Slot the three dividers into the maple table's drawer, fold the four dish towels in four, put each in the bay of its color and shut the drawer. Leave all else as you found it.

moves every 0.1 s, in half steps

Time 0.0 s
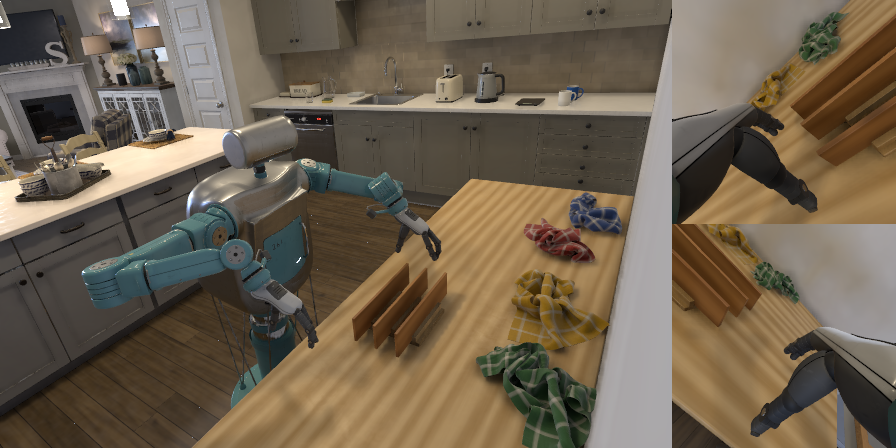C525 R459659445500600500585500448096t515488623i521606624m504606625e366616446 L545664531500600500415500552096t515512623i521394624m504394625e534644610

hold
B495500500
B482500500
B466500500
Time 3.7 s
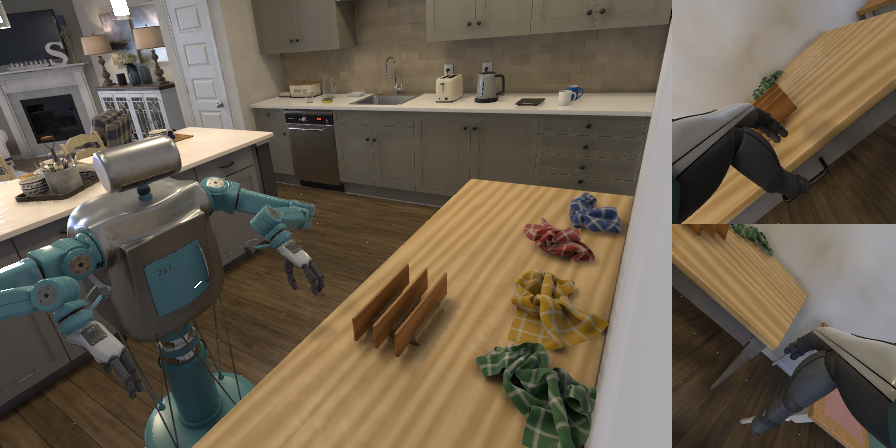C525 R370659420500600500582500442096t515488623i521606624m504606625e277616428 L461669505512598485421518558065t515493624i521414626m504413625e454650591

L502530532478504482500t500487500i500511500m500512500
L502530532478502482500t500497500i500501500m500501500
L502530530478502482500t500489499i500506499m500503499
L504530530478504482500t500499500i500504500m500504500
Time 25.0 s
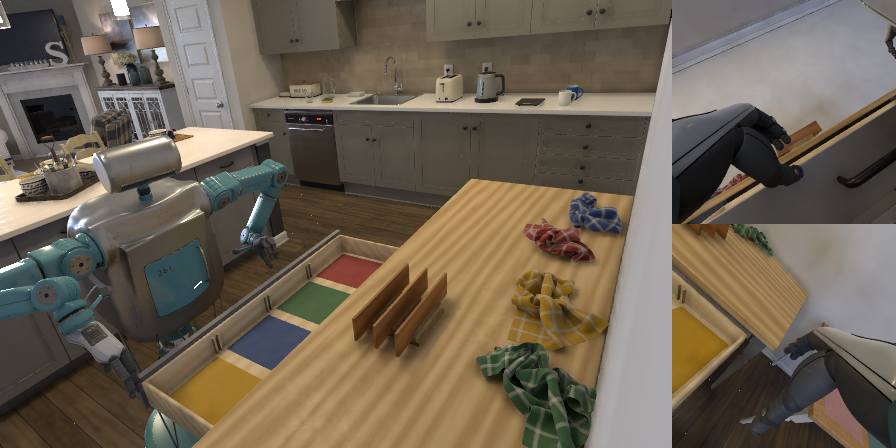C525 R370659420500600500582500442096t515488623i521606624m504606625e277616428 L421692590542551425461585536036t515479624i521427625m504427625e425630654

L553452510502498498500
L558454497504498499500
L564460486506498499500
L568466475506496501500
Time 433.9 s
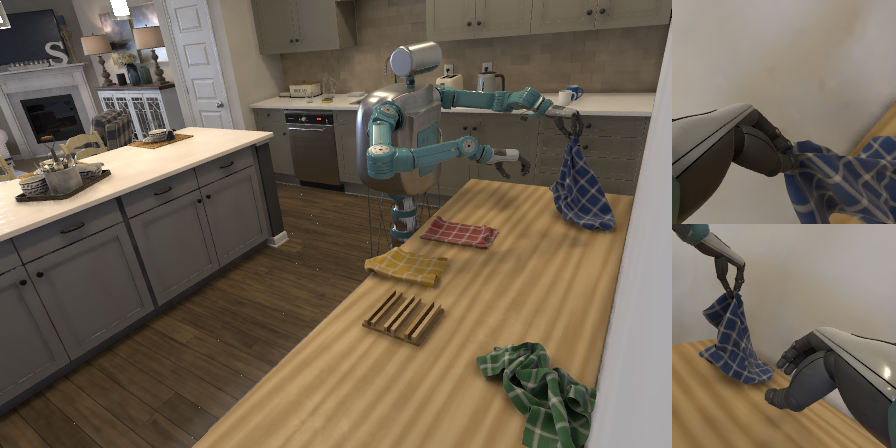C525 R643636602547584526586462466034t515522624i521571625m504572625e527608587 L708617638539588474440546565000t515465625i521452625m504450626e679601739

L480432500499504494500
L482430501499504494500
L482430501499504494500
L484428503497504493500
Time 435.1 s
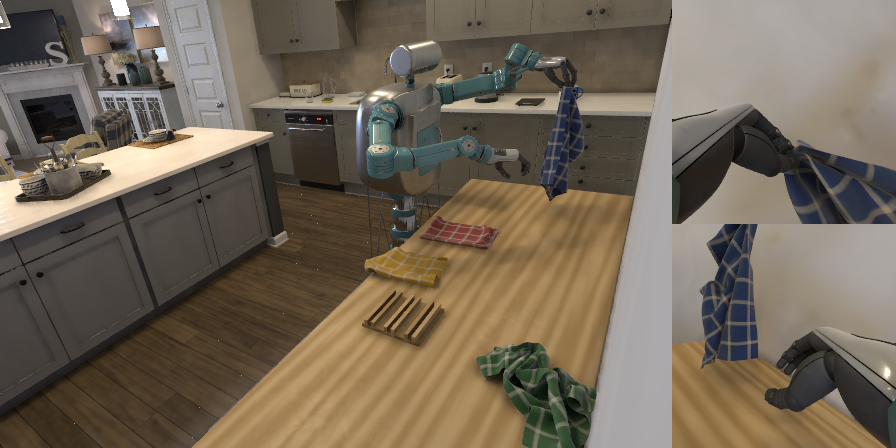C525 R643636602547584526586462466034t515522624i521571625m504572625e527608587 L698572640550580466454557568000t515465625i521452625m504450626e678579738

L486430503499504492500
L486428503499504492500
L487428505497504493500
L487428505497504493500
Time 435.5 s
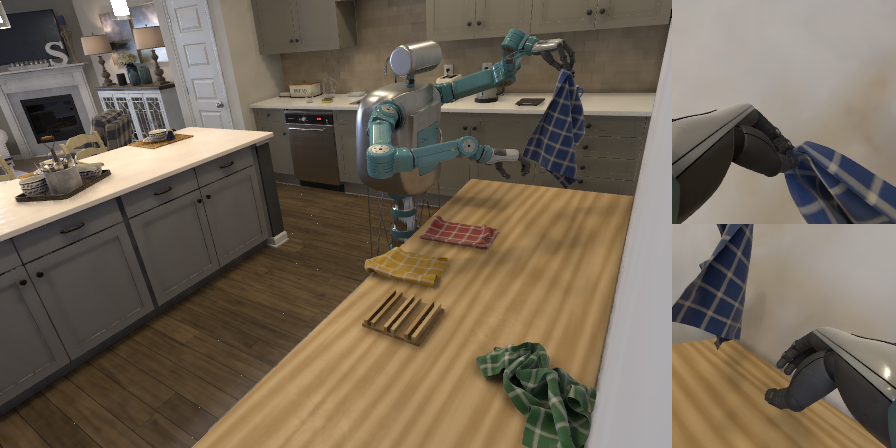C525 R643636602547584526586462466034t515522624i521571625m504572625e527608587 L696556641553577464460561569000t515465625i521452625m504450626e676571736

L487428505498504490500
L485428505498504490500
L485430505499504492500e482456499
L487432505499504492500e481460497
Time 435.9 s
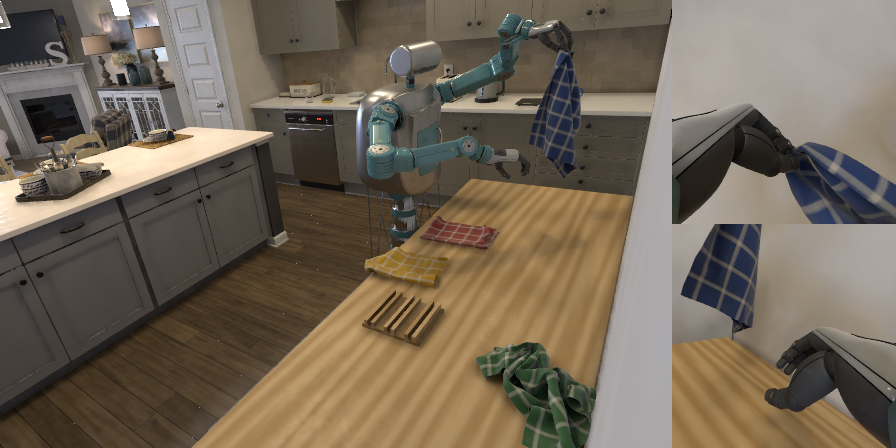C525 R643636602547584526586462466034t515522624i521571625m504572625e527608587 L693541642557573461466564569000t515465625i521452625m504450626e673563735

L489436504497504493500e482466493
L490452502497502494500
L494470503
L498486500500500498500
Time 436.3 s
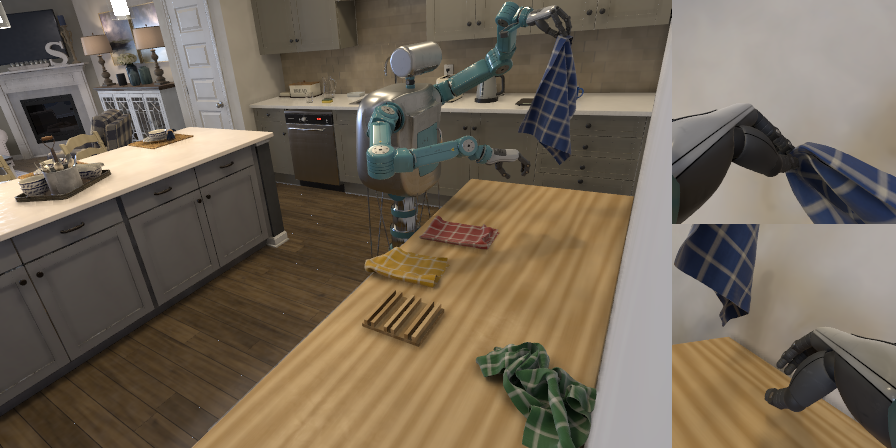C525 R643636602547584526586462466034t515522624i521571625m504572625e527608587 L691530642559570459469566569000t515465625i521452625m504450626e669558734

hold
hold
hold
hold
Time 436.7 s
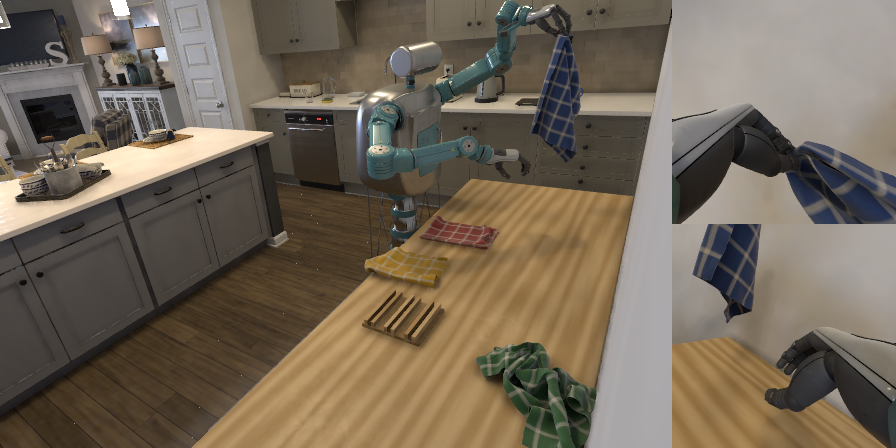C525 R643636602547584526586462466034t515522624i521571625m504572625e527608587 L691530642559569459470566568000t515465625i521452625m504450626e669558734

hold
hold
hold
hold
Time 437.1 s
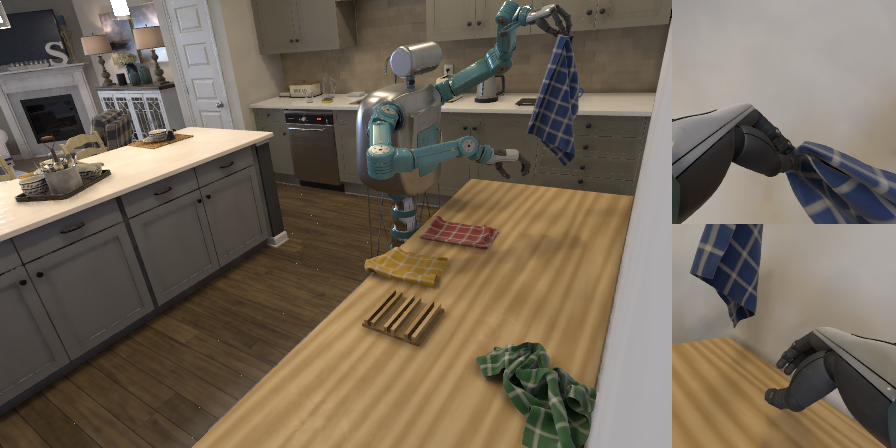C525 R643636602547584526586462466034t515522624i521571625m504572625e527608587 L691530642559569459470566568000t515465625i521452625m504450626e669558734

hold
hold
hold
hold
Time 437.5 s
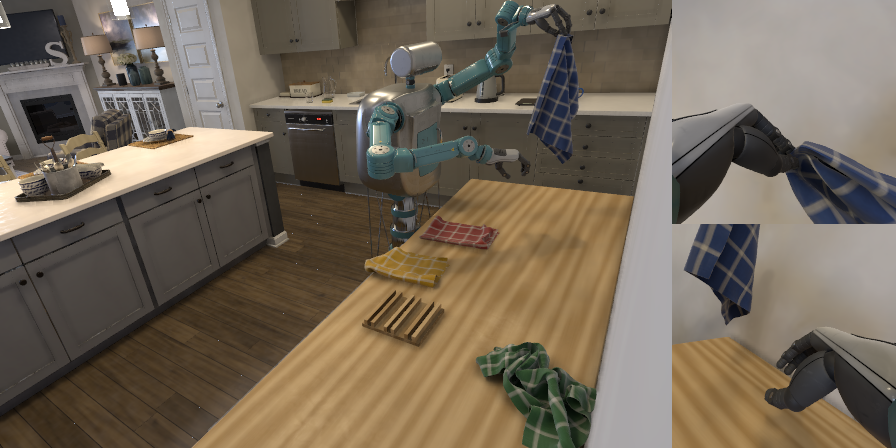C525 R643636602547584526586462466034t515522624i521571625m504572625e527608587 L691530642559569459470566568000t515465625i521452625m504450626e669558734

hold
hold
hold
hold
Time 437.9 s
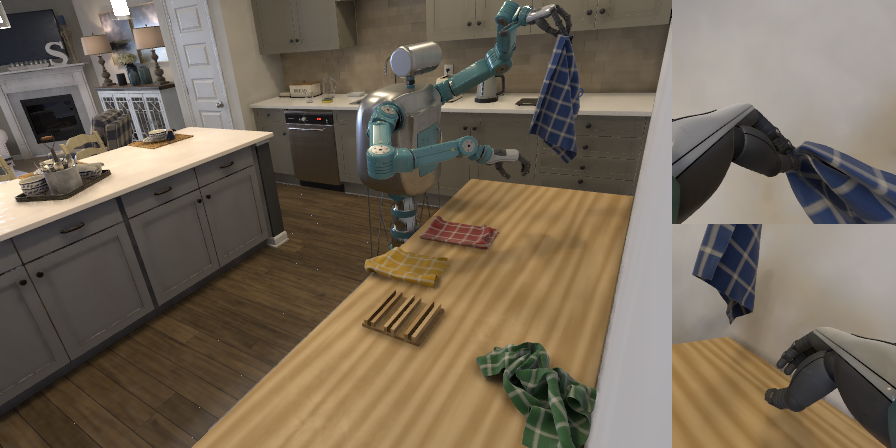C525 R643636602547584526586462466034t515522624i521571625m504572625e527608587 L691530642559569459470566568000t515465625i521452625m504450626e669558734

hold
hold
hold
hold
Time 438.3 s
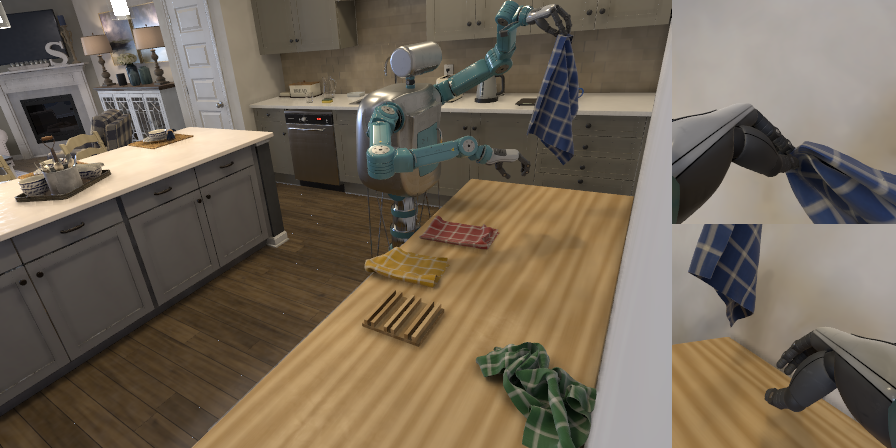C525 R643636602547584526586462466034t515522624i521571625m504572625e527608587 L691530642559569459470566568000t515465625i521452625m504450626e669558734

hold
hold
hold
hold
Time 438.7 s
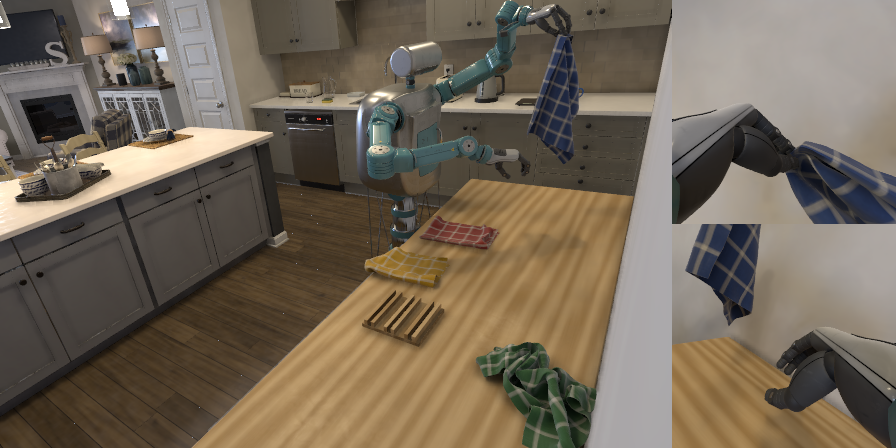C525 R643636602547584526586462466034t515522624i521571625m504572625e527608587 L691530642559569459470566568000t515465625i521452625m504450626e669558734

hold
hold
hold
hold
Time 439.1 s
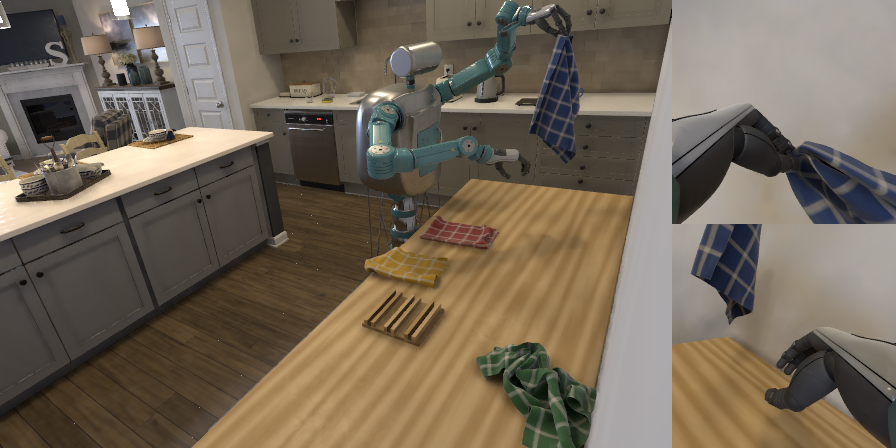C525 R643636602547584526586462466034t515522624i521571625m504572625e527608587 L691530642559569459470566568000t515465625i521452625m504450626e669558734

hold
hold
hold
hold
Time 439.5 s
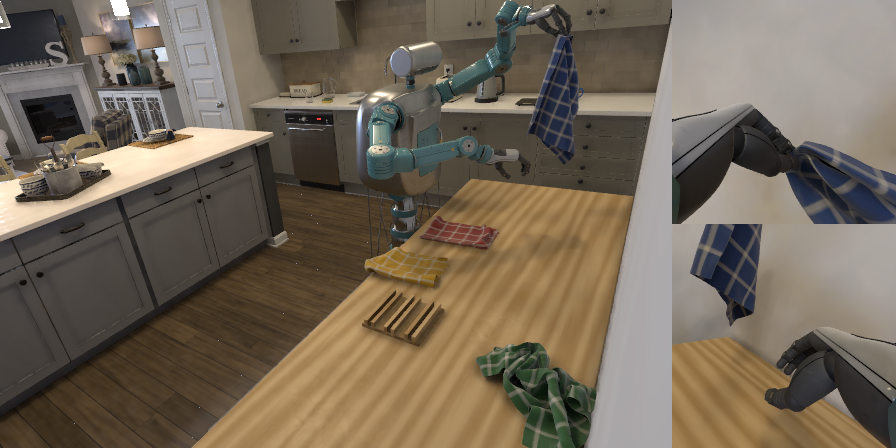C525 R643636602547584526586462466034t515522624i521571625m504572625e527608587 L691530642559569459470566568000t515465625i521452625m504450626e669558734

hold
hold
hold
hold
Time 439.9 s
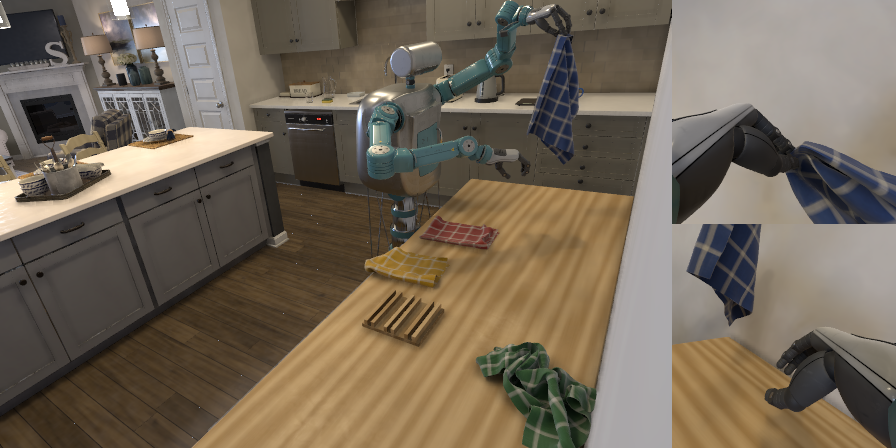C525 R643636602547584526586462466034t515522624i521571625m504572625e527608587 L691530642559569459470566568000t515465625i521452625m504450626e669558734

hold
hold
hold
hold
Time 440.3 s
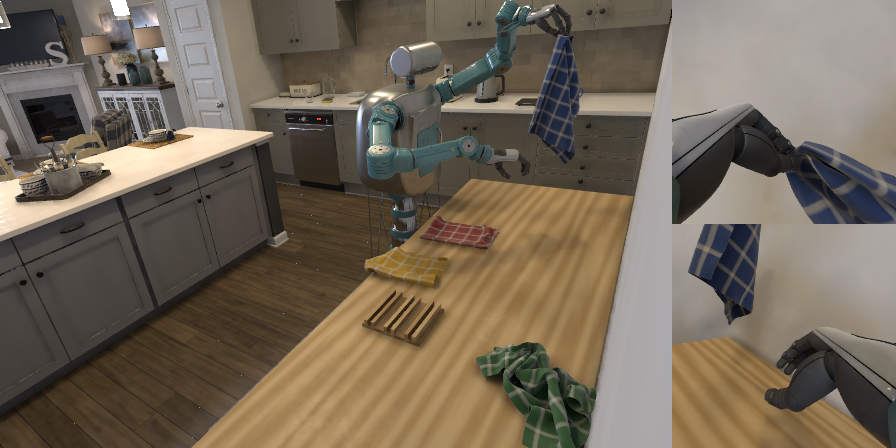C525 R643636602547584526586462466034t515522624i521571625m504572625e527608587 L691530642559569459470566568000t515465625i521452625m504450626e669558734

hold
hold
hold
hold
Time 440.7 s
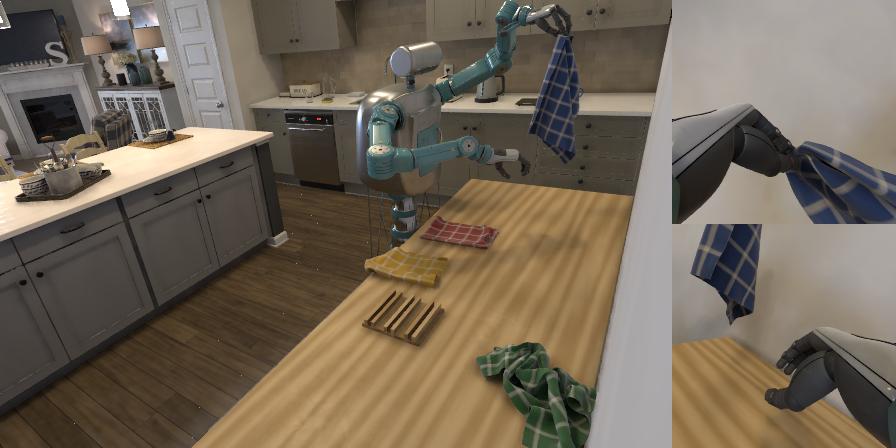C525 R643636602547584526586462466034t515522624i521571625m504572625e527608587 L691530642559569459470566568000t515465625i521452625m504450626e669558734

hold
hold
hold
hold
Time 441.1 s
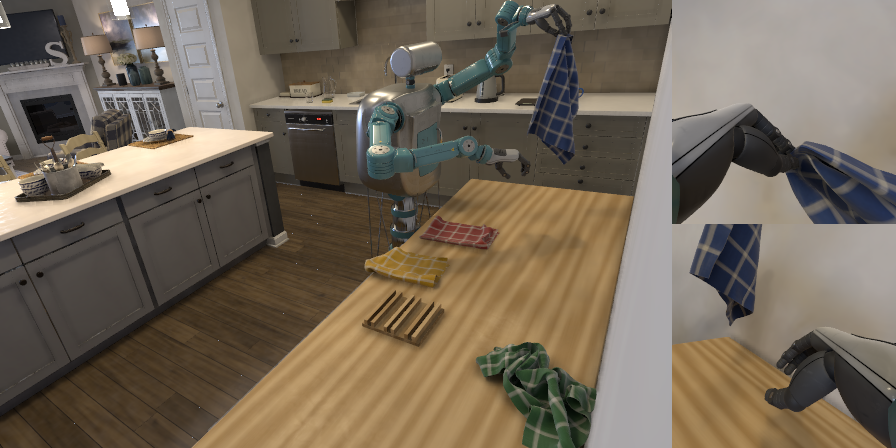C525 R643636602547584526586462466034t515522624i521571625m504572625e527608587 L691530642559569459470566568000t515465625i521452625m504450626e669558734

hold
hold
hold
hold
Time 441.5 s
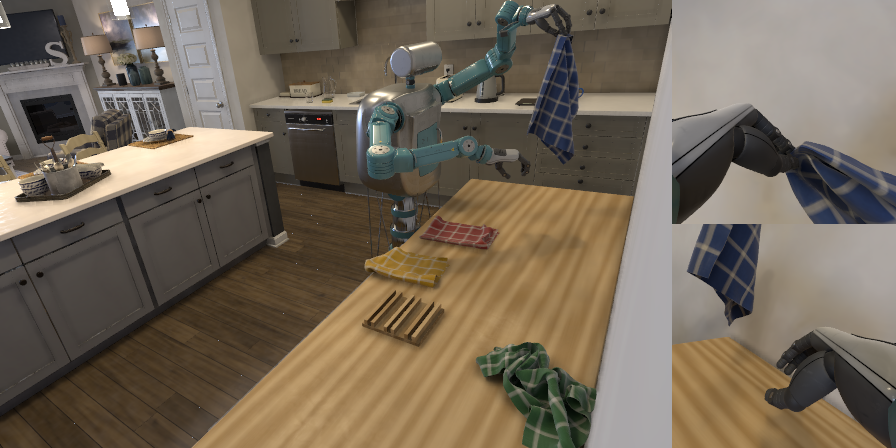C525 R643636602547584526586462466034t515522624i521571625m504572625e527608587 L691530642559569459470566568000t515465625i521452625m504450626e669558734

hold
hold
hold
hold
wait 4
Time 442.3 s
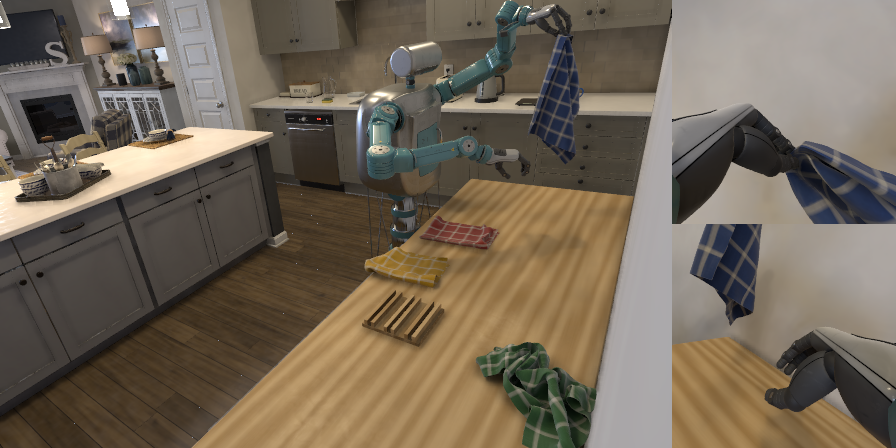C525 R643636602547584526586462466034t515522624i521571625m504572625e527608587 L691530642559569459470566568000t515465625i521452625m504450626e669558734

R504500501504502499500t500499500i500501500
R509500502509504496500
R516502507517508493500
R520502510524512489500
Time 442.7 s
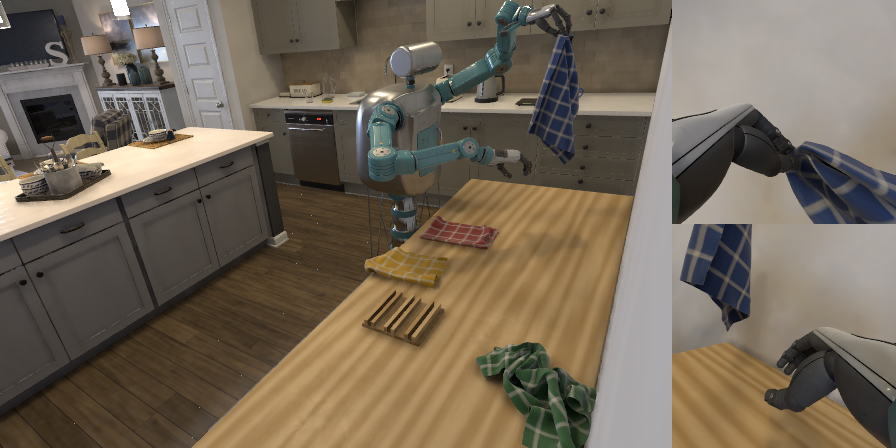C525 R645636603551580531583463459035t515521624i521572625m504572625e528610587 L691530642559569459470566568000t515465625i521452625m504450626e669558734

R524502510530514488500
R524504510530514488500
R527504511530514488500
R527504513530514488500
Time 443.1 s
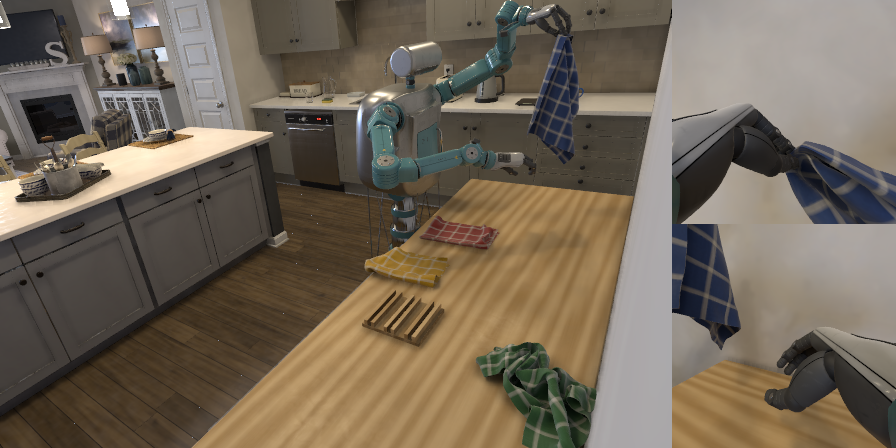C525 R651636606562567542575467443035t515521624i521572625m504572625e531617589 L691530642559569459470566568000t515465625i521452625m504450626e669558734

R527504513532514488500
R527504513532514486500
R527504513530514486500
R527504513530516488500
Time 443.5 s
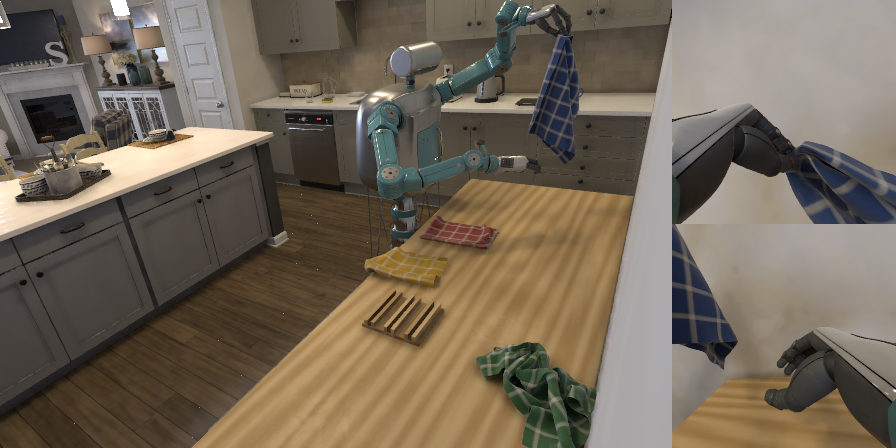C525 R657636609572550549566475429035t515521624i521572625m504572625e535629594 L691530642559569459470566568000t515465625i521452625m504450626e669558734

R527506513530516488500
R527506513530514488500
R527504513532514488500
R527504515532514488500
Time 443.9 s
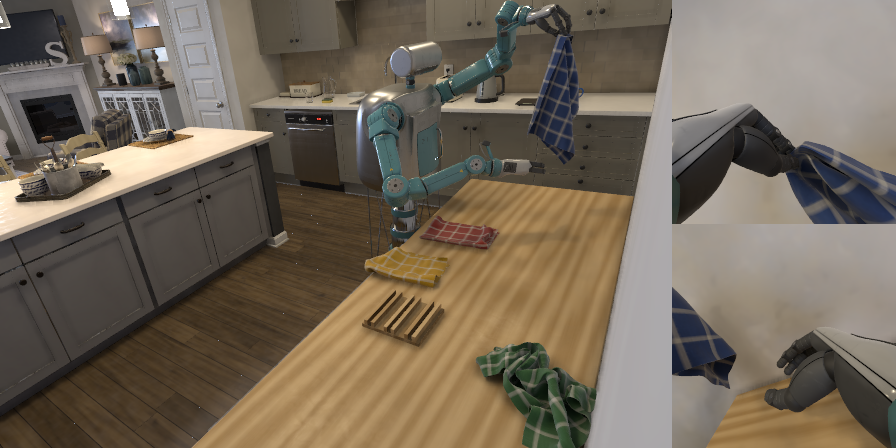C525 R663636612580533550557486419035t515521624i521572625m504572625e540642603 L691530642559569459470566568000t515465625i521452625m504450626e669558734

R525506516530514488500e527554556
R523506514526514489500e525546556
R518504511519512492500
R511502506513508495500
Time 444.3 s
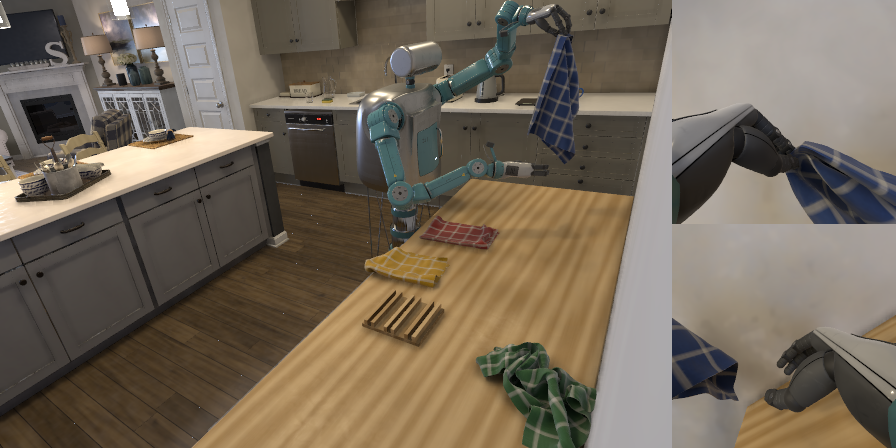C525 R668636614587517547548499412035t515521624i521572625m504572625e545651614 L691530642559569459470566568000t515465625i521452625m504450626e669557734

hold
hold
hold
hold
R499494504500498498500
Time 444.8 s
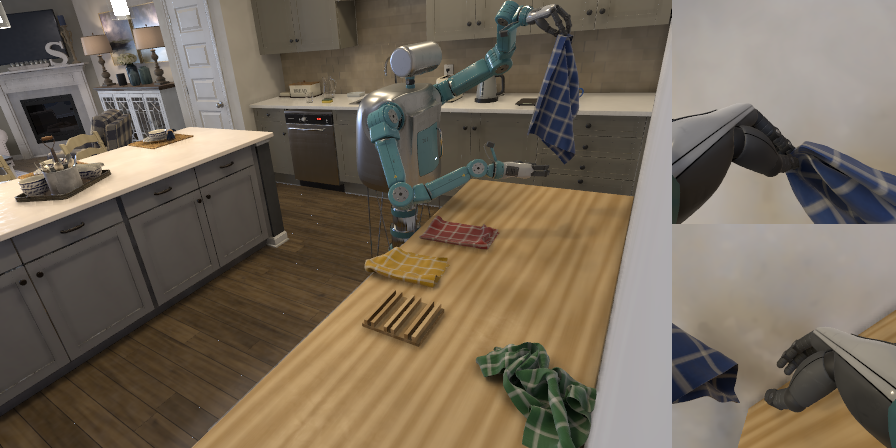C525 R668637614587515547547500412035t515521624i521572625m504572625e546653616 L691530642559569459470566568000t515465625i521452625m504450626e669558734

R495488507500496498500
R490478510500492500500
R485470515500490500500
R481464518500488500500
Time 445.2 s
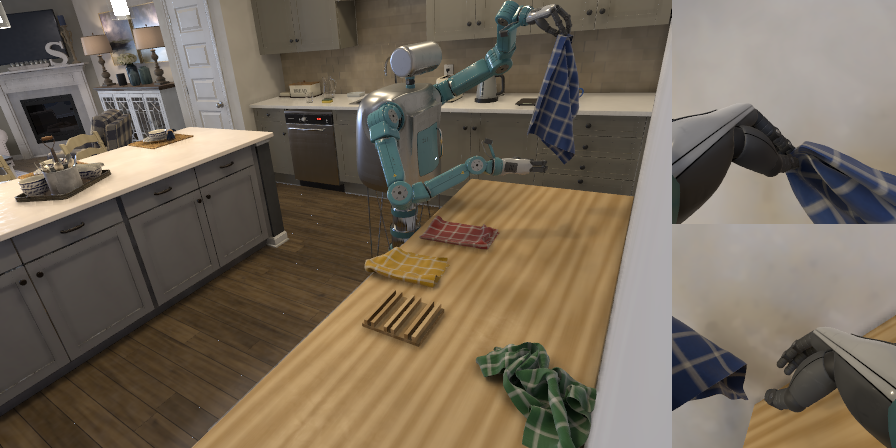C525 R666632617585515551551500414035t515521624i521572625m504572625e545650613 L691530642559569459470566568000t515465625i521452625m504450626e669558734

R479462518500488500500
R479460518500488500500
R479460520500486500500
R481460520500486500500
